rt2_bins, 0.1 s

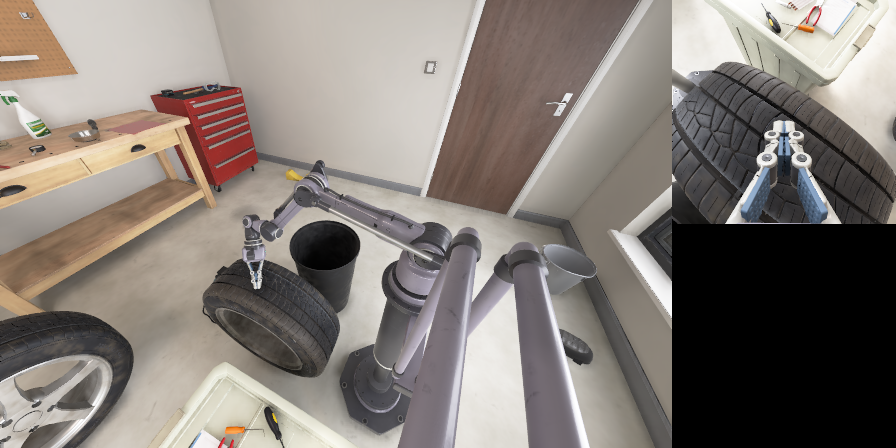R 523 78 677, -29 48 -82, 80 60 7, 0. Camera 36 403 1396, 33 -69 -64, -90 -43 0

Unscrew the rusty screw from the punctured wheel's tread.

0 128 128 128 128 128 128 255
